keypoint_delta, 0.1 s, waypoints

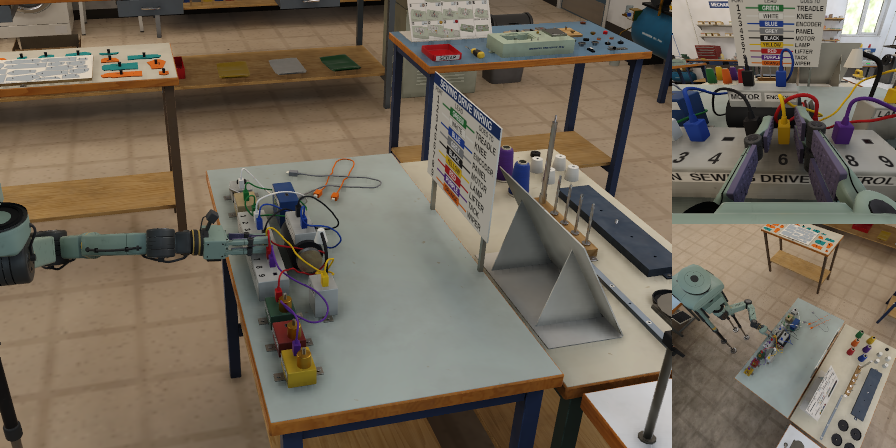R -174 977 1667, 96 11 26, 26 -1 -97, 26. Base. Camera 1060, 1 49 87, 100 -1 0

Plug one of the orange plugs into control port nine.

R480470490500500500500500500 B500500500
